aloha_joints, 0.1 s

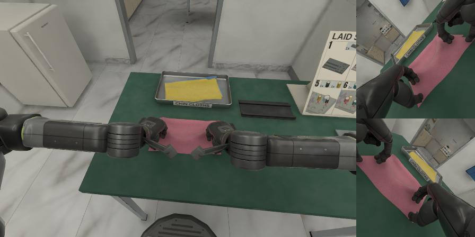R joints 71 41 -91 134 26 -84 80, 384 -83 21, 9 -2 -100, 96 25 8, 30, tips 15 24 124, 23 70 125, 6 69 125, -10 40 66, -22 39 60. L joints 71 46 -91 136 27 -81 78, 380 108 20, 8 2 -100, -97 25 -7, 30, tips 15 -24 124, 24 -69 125, 6 -69 125, -10 -40 66, -22 -39 60. Torso joints 282. Base. Head 6 49. Camera 93 8 516, 62 6 -78, 10 -100 0
[1.232, 0.810, -1.584, 2.368, 0.468, -1.422, 1.353, 0.32, 0.015, -0.024, 0.124, 0.024, -0.069, 0.125, 0.006, -0.069, 0.125, -0.010, -0.040, 0.066, -0.022, -0.039, 0.060, 1.244, 0.713, -1.596, 2.335, 0.453, -1.474, 1.393, 0.32, 0.015, 0.024, 0.124, 0.023, 0.070, 0.125, 0.006, 0.069, 0.125, -0.010, 0.040, 0.066, -0.022, 0.039, 0.060, 0.282, 0.000, 0.000, 0.000, 0.098, 0.850]

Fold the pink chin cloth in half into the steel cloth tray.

[1.222, 0.810, -1.588, 2.363, 0.455, -1.416, 1.355, 0.32, 0.015, -0.024, 0.124, 0.024, -0.069, 0.125, 0.006, -0.070, 0.125, -0.010, -0.040, 0.066, -0.021, -0.039, 0.060, 1.238, 0.716, -1.601, 2.328, 0.444, -1.458, 1.385, 0.32, 0.015, 0.024, 0.124, 0.024, 0.069, 0.126, 0.006, 0.070, 0.125, -0.010, 0.040, 0.066, -0.021, 0.039, 0.059, 0.282, 0.000, 0.000, 0.000, 0.101, 0.849]
